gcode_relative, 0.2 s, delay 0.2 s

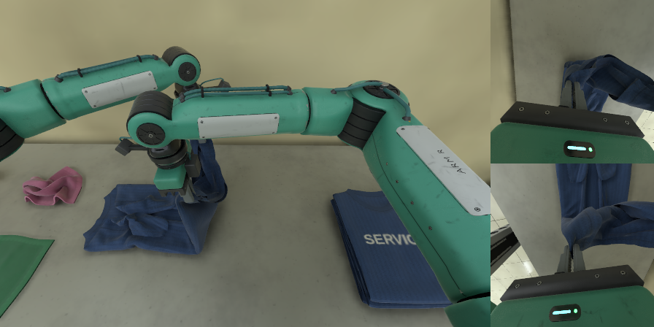R 434 130 1063, 0 -9 -100, 100 1 0, 6. L 640 128 1065, 0 -9 -100, -100 0 0, 4. Base. Head 0 46. Camera 137 2 1475, 69 0 -72, 0 -100 0

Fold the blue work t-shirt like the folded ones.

T1 G91 G1 X0.4 Y19.8 Z11.9 A-1.9 B-0.1 C0.0 S4.6
T2 G91 G1 X0.7 Y19.4 Z11.5 A-1.8 B0.0 C0.0 S2.3
